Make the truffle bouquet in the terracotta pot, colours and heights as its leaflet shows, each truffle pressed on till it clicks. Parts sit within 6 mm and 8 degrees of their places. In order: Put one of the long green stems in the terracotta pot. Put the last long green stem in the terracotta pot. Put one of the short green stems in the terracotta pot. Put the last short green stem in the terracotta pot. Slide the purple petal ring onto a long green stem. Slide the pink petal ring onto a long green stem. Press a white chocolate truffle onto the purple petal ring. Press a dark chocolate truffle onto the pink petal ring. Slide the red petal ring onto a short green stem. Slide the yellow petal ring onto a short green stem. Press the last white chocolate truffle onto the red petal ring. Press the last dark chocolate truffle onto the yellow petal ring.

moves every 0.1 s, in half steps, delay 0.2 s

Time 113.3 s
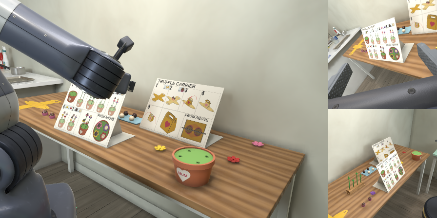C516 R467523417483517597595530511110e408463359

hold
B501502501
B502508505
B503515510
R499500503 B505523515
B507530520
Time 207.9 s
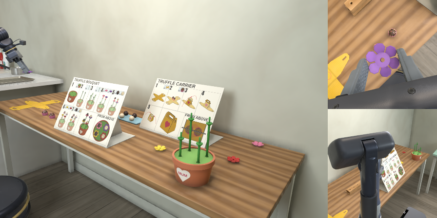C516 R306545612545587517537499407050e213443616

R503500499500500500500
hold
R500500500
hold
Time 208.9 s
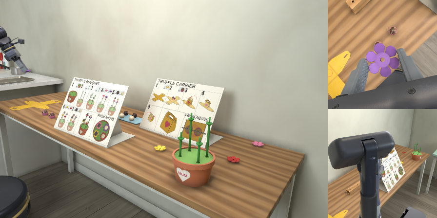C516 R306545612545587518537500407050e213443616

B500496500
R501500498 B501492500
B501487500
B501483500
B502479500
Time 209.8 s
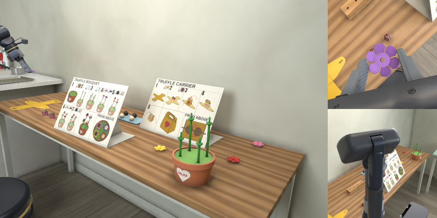C516 R316545605545587518537500407050e224443607

B503459500
B503456500
B503452500
B504449500
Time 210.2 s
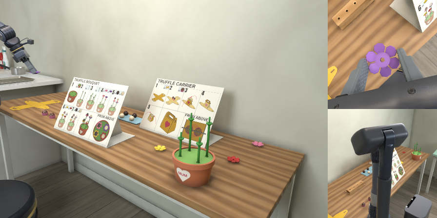C516 R330545595545587518537500407050e239443597

B504446501
B504444501
B504441500
B505437500
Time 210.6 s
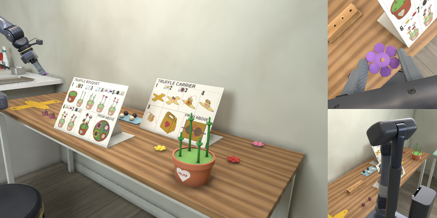C516 R349545582545587518537500407050e258443584

B505436500
B505434500
B505432500
B505430500
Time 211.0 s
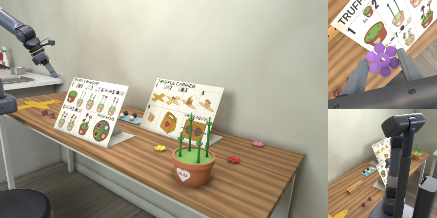C516 R372545566545587518537500407050e282443567

B505428500
B505427500
B505426500
B505427500
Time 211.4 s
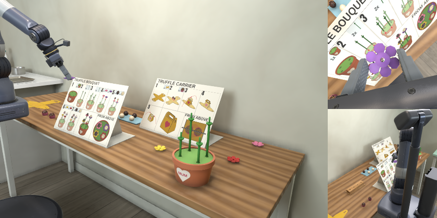C516 R397545548545587518537500407050e308443549

B505427500
B506426501
B506425501
B505425500
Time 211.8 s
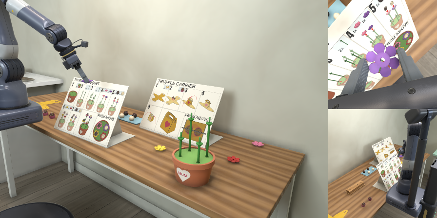C516 R424545529545587518537500407050e334443530

B505426500
B505427500
B505428500
B505430500
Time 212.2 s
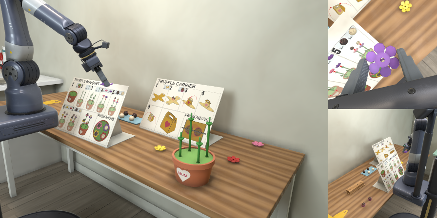C516 R451545511545587518538500407050e361443512

B505432500
B505434500
B505436500
B505438500
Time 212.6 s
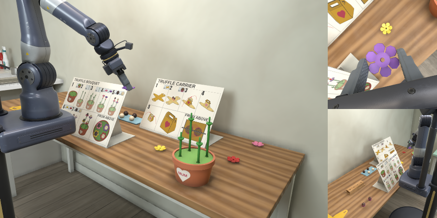C516 R476545493545587518537500407050e386443494

B504441500
B504443501
B504446501
B504450500
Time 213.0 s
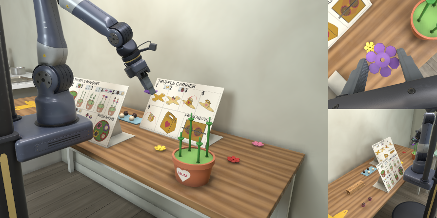C516 R498545477545587518537500407050e408443479

B503452500
B503455500
B503459500
B503462500
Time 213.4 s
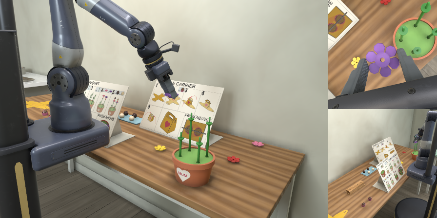C516 R517545465545587518538500407050e425443467

B502467500
B502471500
B502476500
B502479500
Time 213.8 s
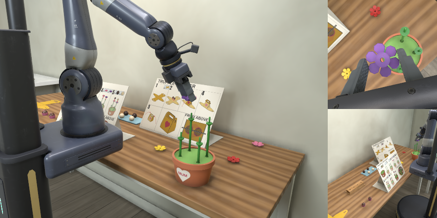C516 R528545457545587518538500407050e435443460

B501483500
B501487500
B501492500
B500496500
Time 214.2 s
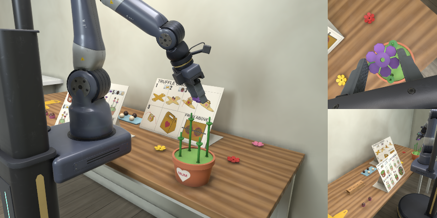C516 R537545451545587518538500407050e444443454

hold
hold
hold
hold
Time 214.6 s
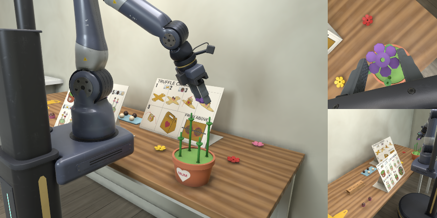C516 R538545450545587518538500407050e445443453

R495514502
R487528505
R486532506
R487530505499502502500
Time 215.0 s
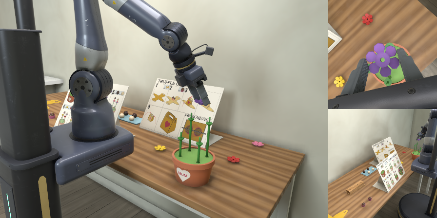C516 R537548450545587518538500407050e446443453

R492518503
hold
hold
R500500500
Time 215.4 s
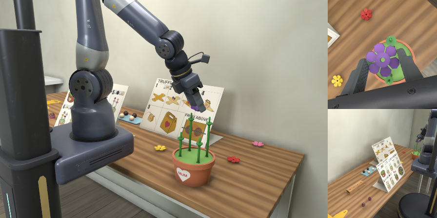C516 R535552451545588518537500407050e448443453

R503500499
R517500497
R531502495
R538504494
R538506494
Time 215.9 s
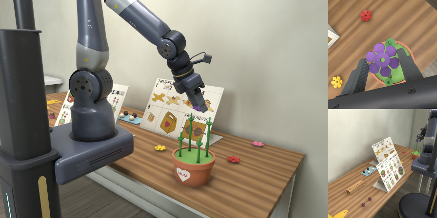C516 R538552451545588518537500407050e451443452

R528510498
R516512499
R507512499501500498500
R501514498
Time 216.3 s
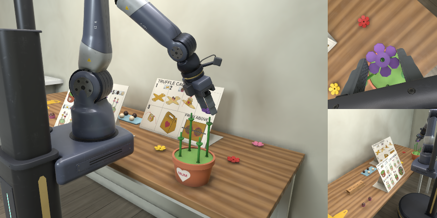C516 R544554450544588518537500407050e458444451

R498516499
R500516500
R500518500
R498522499
